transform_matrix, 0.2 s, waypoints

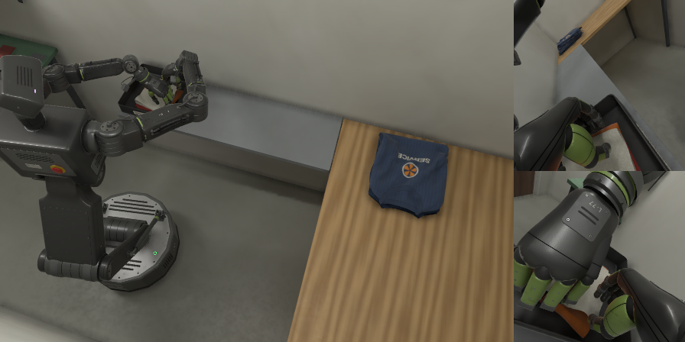R 547 -250 63, 0 0 -100, 30 95 0, 28, tips 15 25 124, 21 68 126, 4 69 125, -12 69 122, -28 71 109. L 442 -221 60, 0 1 -100, 20 98 1, 28, tips 15 -25 124, 21 -68 125, 4 -69 125, -13 -69 122, -27 -71 109. Base. Camera -606 -785 1464, 48 6 -88, 13 -99 0
right matrix: -0.954 0.298 -0.002 0.547 0.298 0.954 -0.003 -0.250 0.001 -0.004 -1.000 0.063; gripper: 0.028; thumb: 0.015 0.025 0.124; index: 0.021 0.068 0.126; middle: 0.004 0.069 0.125; ring: -0.012 0.069 0.122; little: -0.028 0.071 0.109
left matrix: -0.979 0.204 0.005 0.442 0.204 0.979 0.011 -0.221 -0.002 0.011 -1.000 0.060; gripper: 0.028; thumb: 0.015 -0.025 0.124; index: 0.021 -0.068 0.125; middle: 0.004 -0.069 0.125; ring: -0.013 -0.069 0.122; little: -0.027 -0.071 0.109
base: 0.000 0.000 0.000

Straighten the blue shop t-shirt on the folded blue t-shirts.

right matrix: -0.955 0.298 -0.001 0.546 0.298 0.955 -0.004 -0.258 0.000 -0.004 -1.000 0.070; gripper: 0.029; thumb: 0.015 0.025 0.125; index: 0.021 0.069 0.126; little: -0.028 0.070 0.109
left matrix: -0.979 0.203 0.006 0.441 0.203 0.979 0.010 -0.229 -0.004 0.011 -1.000 0.067
